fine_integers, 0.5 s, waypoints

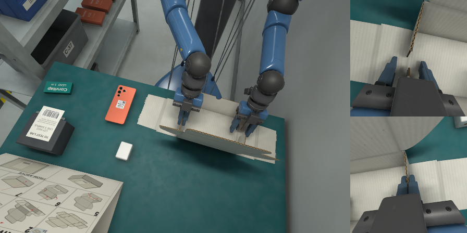R 507 -37 59, 48 0 -88, -2 -100 -1, 6. L 477 198 30, 46 -2 -89, -4 -100 1, 53. Base. Camera 765 -68 687, -39 0 -92, -22 97 10
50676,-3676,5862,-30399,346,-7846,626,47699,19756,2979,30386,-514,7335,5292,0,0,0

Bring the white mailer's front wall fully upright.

50828,-3666,5590,-30429,338,-7804,18,50229,19688,1938,30364,-522,7426,4604,-12,1,0
